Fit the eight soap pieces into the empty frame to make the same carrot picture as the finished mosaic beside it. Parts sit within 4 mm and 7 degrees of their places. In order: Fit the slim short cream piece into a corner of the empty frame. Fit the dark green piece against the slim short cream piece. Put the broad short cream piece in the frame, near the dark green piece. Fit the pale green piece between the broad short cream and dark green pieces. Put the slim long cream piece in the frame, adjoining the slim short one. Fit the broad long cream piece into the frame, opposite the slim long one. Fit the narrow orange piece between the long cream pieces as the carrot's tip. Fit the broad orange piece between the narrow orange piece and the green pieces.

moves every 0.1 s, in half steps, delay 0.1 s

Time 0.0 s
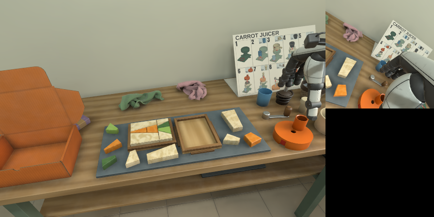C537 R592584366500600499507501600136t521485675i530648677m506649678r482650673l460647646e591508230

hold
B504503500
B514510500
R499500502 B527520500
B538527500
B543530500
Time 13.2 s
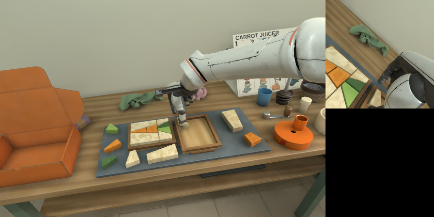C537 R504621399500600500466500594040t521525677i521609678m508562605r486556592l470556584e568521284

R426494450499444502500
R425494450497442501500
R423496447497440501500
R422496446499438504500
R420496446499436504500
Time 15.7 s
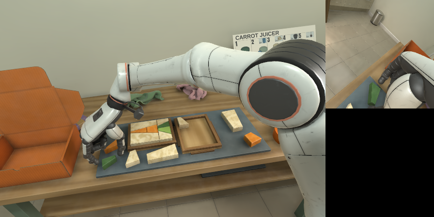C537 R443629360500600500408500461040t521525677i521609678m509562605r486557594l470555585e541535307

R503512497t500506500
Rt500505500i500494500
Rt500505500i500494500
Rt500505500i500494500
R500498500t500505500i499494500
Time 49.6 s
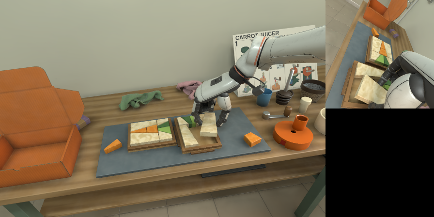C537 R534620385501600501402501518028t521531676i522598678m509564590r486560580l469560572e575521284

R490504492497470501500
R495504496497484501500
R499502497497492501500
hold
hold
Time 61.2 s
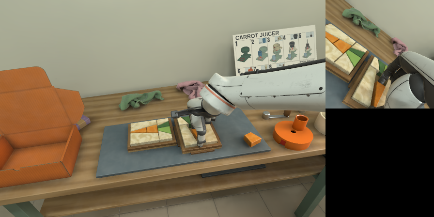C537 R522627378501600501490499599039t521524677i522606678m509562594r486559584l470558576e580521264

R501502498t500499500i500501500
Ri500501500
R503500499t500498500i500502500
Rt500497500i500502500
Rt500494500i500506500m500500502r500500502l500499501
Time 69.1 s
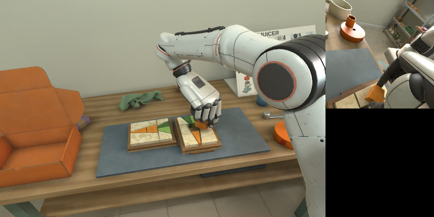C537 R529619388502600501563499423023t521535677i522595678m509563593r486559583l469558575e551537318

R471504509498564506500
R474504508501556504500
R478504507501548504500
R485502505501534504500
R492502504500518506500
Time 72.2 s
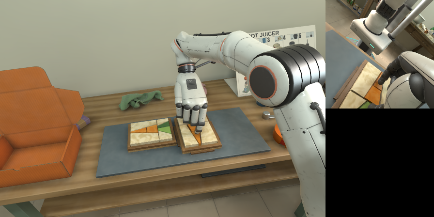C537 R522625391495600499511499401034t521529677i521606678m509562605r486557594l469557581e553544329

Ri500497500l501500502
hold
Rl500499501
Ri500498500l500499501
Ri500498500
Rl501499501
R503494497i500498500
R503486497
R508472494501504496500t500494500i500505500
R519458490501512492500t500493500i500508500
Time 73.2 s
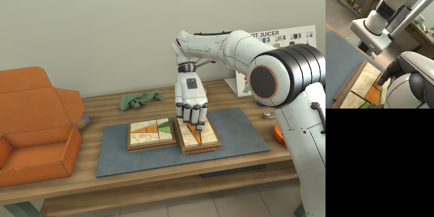C537 R522624391495600499511499401032t521529677i522603678m509562605r486557594l470555585e554544328

R542444479501524490500
R571434468500538494500
R586428463500546500500
R590426462499550502500
R574438467498542499500
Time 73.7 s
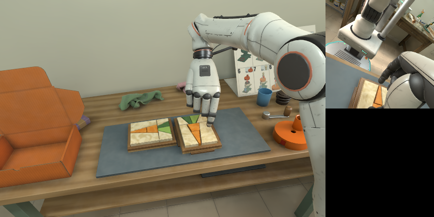C537 R536609385500600500485500401043t521523677i521611678m509562605r486557594l470555585e563535319

R549462475498528499500
R528484487498514499500t500499500
R512496496498506499500
hold
hold
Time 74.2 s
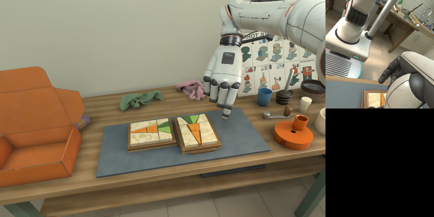C537 R547600380499600500462500407043t521522677i521611678m509562605r486557594l470555585e570529311

hold
R501498496
hold
hold
hold
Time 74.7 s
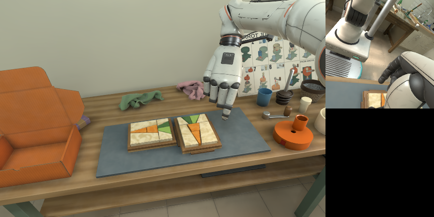C537 R547600380500600500462500408043t521522677i521611678m509562605r486557594l470555585e570529311

hold
hold
hold
hold
hold
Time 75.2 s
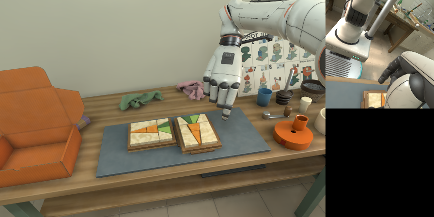C537 R547600380500600500462500408043t521522677i521611678m509562605r486557594l470555585e570529311

hold
hold
R501498498
done
